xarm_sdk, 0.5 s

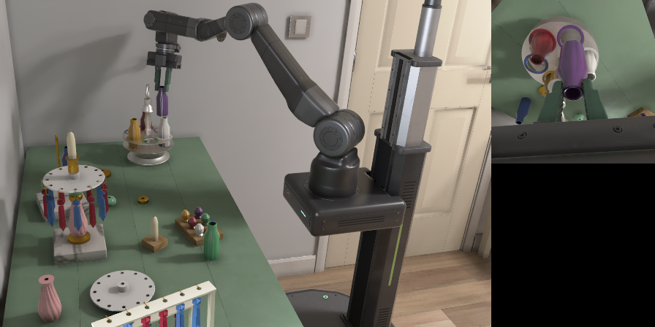R 494 -527 252, 13 22 -97, -85 53 0, 23. Base. Camera 785 1353 867, -28 -86 -43, -96 29 6
arm.set_servo_cartesian([494.5, -527.5, 252.4, 179.8, 15.0, -121.9])
arm.set_gripper_position(180)
base.move(0.0, 0.0, 0.0)

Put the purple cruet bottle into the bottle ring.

arm.set_servo_cartesian([494.5, -529.2, 210.6, 180.0, 14.9, -121.9])
arm.set_gripper_position(0)
base.move(-0.1, 0.0, 0.0)
